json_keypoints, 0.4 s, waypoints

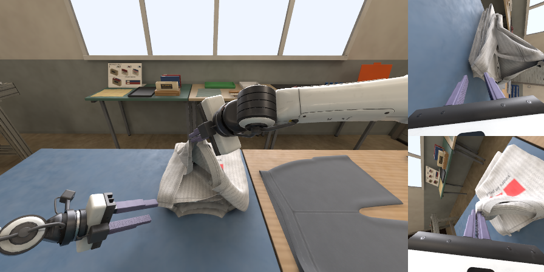R 574 29 257, 65 45 -62, -51 -35 -79, 4. L 450 166 67, 52 -68 -52, 32 -41 85, 49. Base. Head 0 31. Camera 160 0 514, 85 0 -52, 0 -100 0
{"right": {"points": [497.1, -25.2, 330.8, 580.5, 32.7, 265.8, 568.5, 24.4, 247.3]}, "left": {"points": [387.4, 247.0, 129.2, 461.1, 151.9, 95.9, 439.0, 180.0, 37.4]}, "base": [0.0, 0.0, 0.000], "head": [-0.001, 0.549]}

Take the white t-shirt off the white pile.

{"right": {"points": [497.0, -25.5, 330.8, 580.7, 32.8, 266.3, 568.0, 24.0, 246.7]}, "left": {"points": [368.5, 191.8, 121.6, 465.5, 119.3, 91.6, 438.3, 140.0, 32.2]}, "head": [-0.001, 0.550]}
